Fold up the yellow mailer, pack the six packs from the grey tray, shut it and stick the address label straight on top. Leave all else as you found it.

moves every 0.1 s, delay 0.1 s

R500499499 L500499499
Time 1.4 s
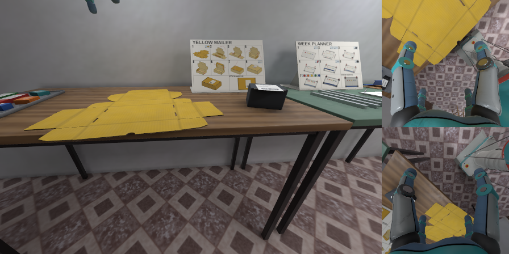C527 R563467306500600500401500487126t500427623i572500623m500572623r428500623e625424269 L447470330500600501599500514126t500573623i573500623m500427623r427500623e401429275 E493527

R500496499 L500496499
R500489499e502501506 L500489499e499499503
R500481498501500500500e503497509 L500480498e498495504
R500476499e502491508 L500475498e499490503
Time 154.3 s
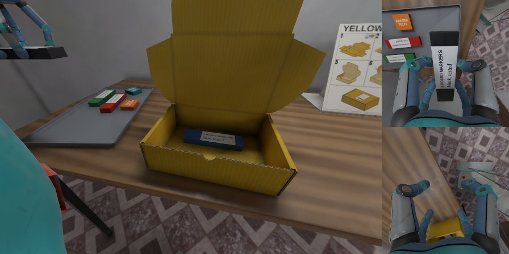C536 R592521262500600500401500490079t500454623i546500623m500546623r454500623e624449200 L415503329500600500566500425050t500531623i533500622m500468623r468500622e373430274 E540536

L499473501e491526503
L501463500500501501500e497510504
L504452499500502500500e501500507
L516457498500502500500e503496517
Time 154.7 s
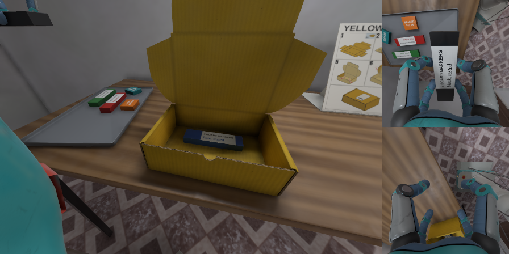C536 R592521262500600500401500490079t500454623i546500623m500546623r454500623e624449200 L415489329500600500565500424050t500531623i533500622m500468623r468500622e368442274 E540536

L530472498499502500500m501520493
L544487498m501520493
L553499497500501500500m501520493
L558504496500502500500m501520493
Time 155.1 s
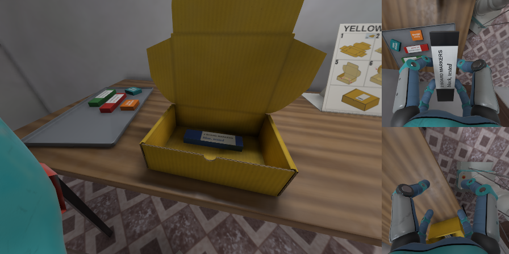C536 R592521262500600500401500490079t500454623i546500623m500546623r454500623e624449200 L430479328500600500563500422050t500531623i533500622m500468623r468500622e371439285 E540536

L559505496500502499500i481499494m501520493r517499495
L559506495500502499500i481499494m502520493r517499495
L558507494i481499494m502520493r517499495
L555511490500502500500m502520494r517499495
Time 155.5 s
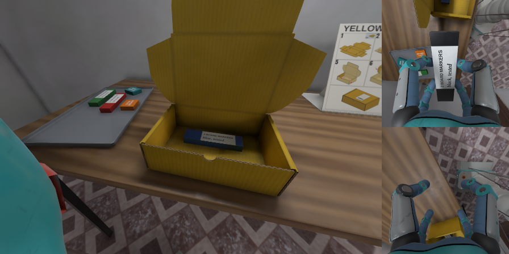C536 R592521262500600500401500490079t500454623i546500623m500546623r454500623e624449200 L456482327500600500560500420050t500531623i533500622m500468623r468500622e383438311 E540536

L552517485m502520494r517499495
L549523480500501499500i481499494m502520493e551509539
L547527477500502499500m502520493r517499495e554509533
L546527476m502520493r517499495e558512529
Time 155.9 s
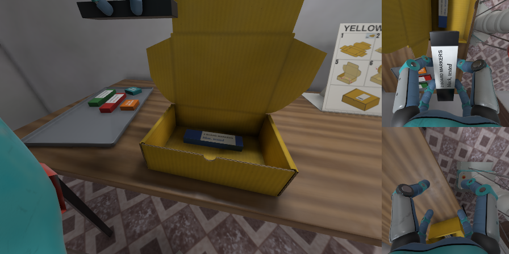C536 R592521262500600500401500490079t500454623i546500623m500546623r454500623e624449200 L479491320499600500559500419050t500531623i533500622m500468623r468500622e406442333 E540536

L546528476500502499500i481499494m502520493r517499494e561516524
L546528477500502499500i481499494m502520493r517499494e562519518
L545529477i481499495m502520493r517499495e563519511
L540532479500502499500i481499495m502520493r517499495
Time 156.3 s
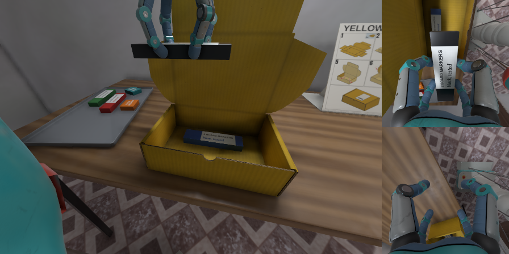C536 R592521262500600500401500490079t500454623i546500623m500546623r454500623e624449200 L500504310499600500556500417050t500531623i533500622m500468623r468500622e433449344 E540536

L532536482i481499495m502520493r517499495
L519545489500502499500i481499494m502520493r517499495
L507551495i481499494m502520493r517499495
L500536499i481499494m502520493r517499495
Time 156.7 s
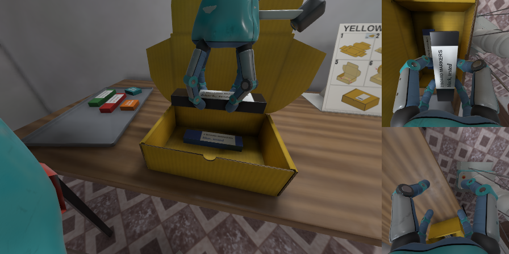C536 R592521262500600500401500490079t500454623i546500623m500546623r454500623e624449200 L512522304500600500554500416050t500531623i533500623m500468623r468500622e453460345 E540536

L498513500i481499494m502520493r517499495
L499500499i481499494m502520493r517499495
Li481499494m502520493r517499495
Li481499494m503520493r517499495
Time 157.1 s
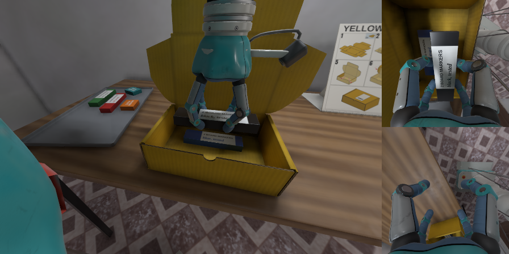C536 R592521262500600500401500490079t500454623i546500623m500546623r454500623e624449200 L512529304500600500554500416050t500531623i533500623m500468623r468500622e453466346 E540536

Li481499494m503520493r517499495
Li481499494m503520493r517499495
Li481499494m503520493r517499495
Li481499494m503520493r517499495
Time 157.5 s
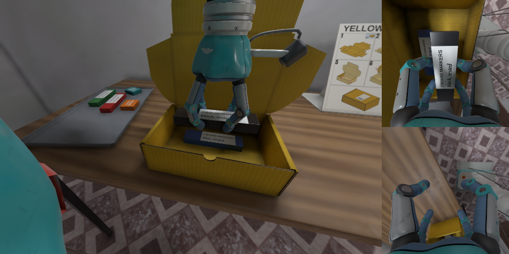C536 R592521262500600500401500490079t500454623i546500623m500546623r454500623e624449200 L512529304500600500554500416050t500531623i533500623m500468623r468500622e453466346 E540536

Li481499494m503520493r517499495
Li481499494m503520493r517499495
Li481499494m503520493r517499495
Li481499494m503520493r517499495
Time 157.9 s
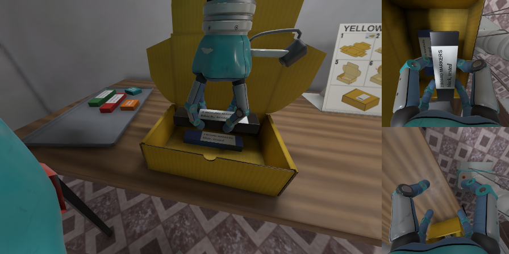C536 R592521262500600500401500490079t500454623i546500623m500546623r454500623e624449200 L512529304500600500554500416050t500531623i533500623m500468623r468500622e453466346 E540536

Li481499494m503520493r517499495
L499504499i481499494m503520493r517499495
L499517499i481499494m503520493r517499495
L499527499i481499494m503520493r517499495
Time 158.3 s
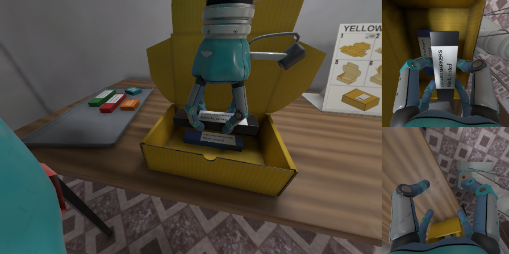C536 R592521262500600500401500490079t500454623i546500623m500546623r454500623e624449200 L512531304500600500554500416050t500531623i533500623m500468623r468500622e453467346 E540536

L500530499i481499494m503520493r517499495
L499530499i481499494m503520493r517499495e503516498
L499528499i481499493m503520492r517499494
L500525499i481499493m503520492r517499494
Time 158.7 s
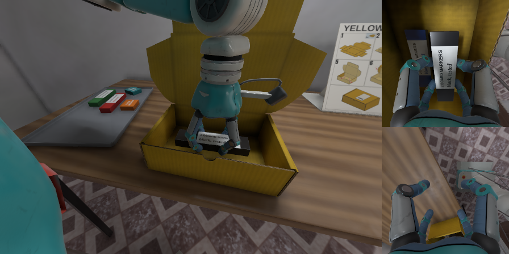C536 R592521262500600500401500490079t500454623i546500623m500546623r454500623e624449200 L511544304500600500554500416050t500531623i533500623m500468623r468500622e454474345 E540536

L500521500i481499494m503520493r517499495
L499514499i481499494m503520493r517499495
L499506499i481499494m503520493r517499495
Li481499494m503519493r517499495
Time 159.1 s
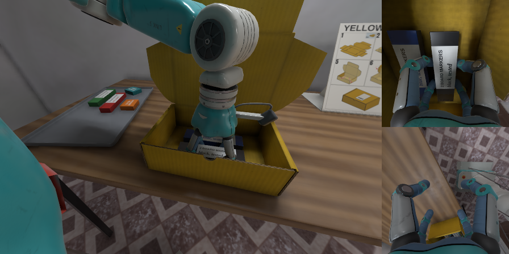C536 R592521262500600500401500490079t500454623i546500623m500546623r454500623e624449200 L512553303500600500554500416050t500531623i533500622m500468623r468500622e455480344 E540536

Li481499494m503520493r517499495
Li481499494m503520493r517499495
Li481499494m503520493r517499495
Lt500489497i482499495m503518494r515499496
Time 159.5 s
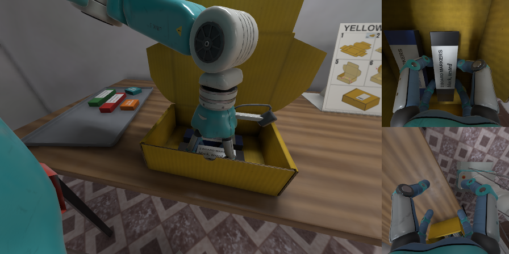C536 R592521262500600500401500490079t500454623i546500623m500546623r454500623e624449200 L511553304500600500554500416050t500531623i533500622m500468623r468500622e455480344 E540536

Lt500495499i492499498m501508498r507499499
Lt500501500i501500500m500499500r499500500
Lt500502500i502500500m500498500r498500500
Lt500503500i502500500m500498500r497500500
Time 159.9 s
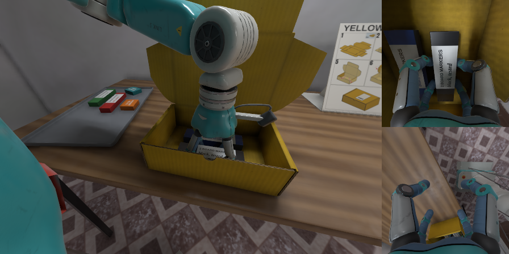C536 R592521262500600500401500490079t500454623i546500623m500546623r454500623e624449200 L511553304500600500554500416053t500533623i535500623m500466623r467500623e455480344 E540536

Lt500503500i503500500m500497500r497500500
Lt500510500i510500500m500491500r491500500
Lt500514500i514500500m500486500r486500500
Lt500510500i511500500m500489500r489500500
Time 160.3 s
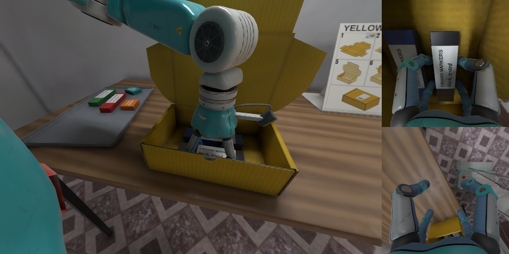C536 R592521262500600500401500490079t500454623i546500623m500546623r454500623e624449200 L512553304500600500554500416065t500539623i540500623m500461623r461500623e455480344 E540536

Lt500504500i505500500m500495500r495500500
Li500500501
L500488500i499500500
L500473500
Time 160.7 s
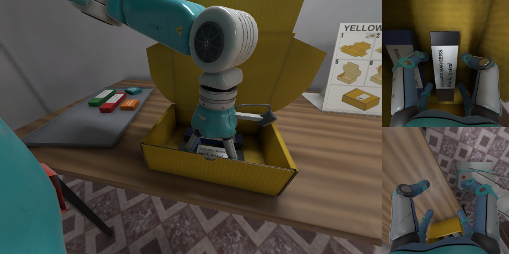C536 R592521262500600500401500490079t500454623i546500623m500546623r454500623e624449200 L511553303500600500554500416079t500546623i547500623m500453623r453500623e455480344 E540536

L500461500
L499456499
L499451499500498501500
L500447500500494501500
